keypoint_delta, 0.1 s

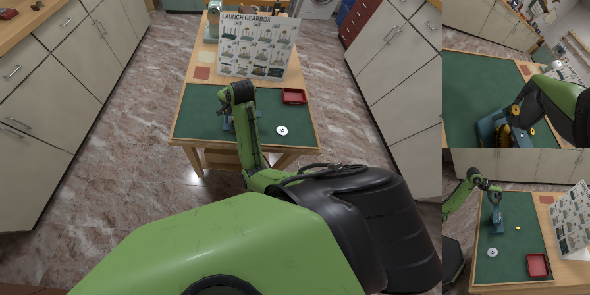R 25 513 451, 15 98 11, -48 -2 88, 15, tips 15 26 124, 15 68 126, 7 45 63, -10 43 56. Base. Camera 639, 0 89 45, 100 0 0

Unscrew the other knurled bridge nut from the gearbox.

R531498511427503471454502488t500499500i500500500m500500506r500497506 B500500500
